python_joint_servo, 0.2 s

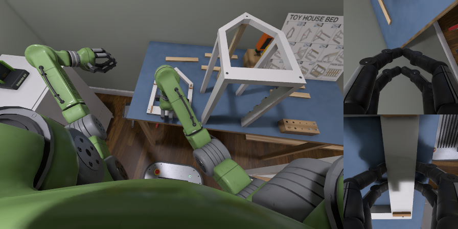R joints -39 -8 62 64 72 -162 -69, 408 66 16, 0 -1 -100, -100 1 0, 37, tips 19 -26 145, 18 27 146, -18 27 146, -18 -26 146. L joints 42 -5 77 40 95 -118 -27, 578 367 152, 63 -53 -57, -44 37 -82, 0, tips 18 9 146, 18 -4 147, -18 -5 146, -18 8 146. Torso joints 572. Base. Camera 94 10 638, 43 6 -90, 13 -99 0
right.servo_j([-0.681, -0.146, 1.075, 1.119, 1.256, -2.823, -1.196])
right.gripper.move(0.037)
right.move_thumb(0.019, -0.026, 0.145)
right.move_index(0.018, 0.027, 0.146)
right.move_middle(-0.018, 0.027, 0.146)
right.move_ring(-0.018, -0.026, 0.146)
left.servo_j([0.726, -0.089, 1.349, 0.704, 1.650, -2.063, -0.472])
left.gripper.move(0.000)
left.move_thumb(0.018, 0.009, 0.146)
left.move_index(0.018, -0.004, 0.147)
left.move_middle(-0.018, -0.005, 0.146)
left.move_ring(-0.018, 0.008, 0.146)
torso.move(0.572)
base.move(0.000, 0.000, 0.000)

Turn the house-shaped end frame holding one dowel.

right.servo_j([-0.681, -0.148, 1.076, 1.122, 1.255, -2.823, -1.196])
right.gripper.move(0.023)
right.move_thumb(0.019, -0.027, 0.146)
right.move_index(0.018, 0.028, 0.147)
right.move_middle(-0.018, 0.027, 0.147)
right.move_ring(-0.018, -0.026, 0.147)
left.move_thumb(0.018, 0.008, 0.145)
left.move_index(0.018, 0.000, 0.144)
left.move_middle(-0.018, -0.002, 0.145)
left.move_ring(-0.018, 0.004, 0.145)
